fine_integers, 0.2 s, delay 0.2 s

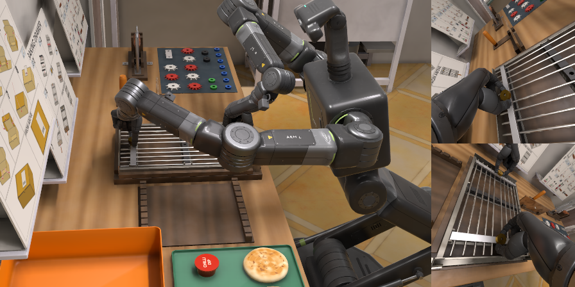R 370 2 883, 0 0 -100, 92 -38 0, 14, tips 14 26 124, 16 66 126, 6 43 67, -10 40 59, -22 40 53. L 670 5 884, 0 0 -100, -18 98 0, 13, tips 16 -27 125, 15 -67 126, 7 -44 66, -10 -40 58, -22 -40 53. Base. Camera 639 1454 1803, -12 -83 -54, -99 11 5
37021,152,88264,26093,17470,-18,1386,1409,2600,12411,1564,6630,12564,634,4341,6697,-958,3961,5929,-2166,4042,5345,66976,485,88420,-2889,31262,33,1302,1577,-2723,12501,1478,-6700,12618,655,-4351,6625,-969,-3978,5836,-2165,-3970,5307,0,0,0

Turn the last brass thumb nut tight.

36965,278,88291,18858,25187,-97,2003,1438,2177,12410,1572,7030,12555,633,4347,6942,-967,3941,5994,-2170,4032,5517,66958,513,88465,-13063,28528,-3,2049,1481,-2139,12495,1478,-7324,12533,654,-4256,6938,-971,-3980,6157,-2062,-3896,5538,11,-3,-3
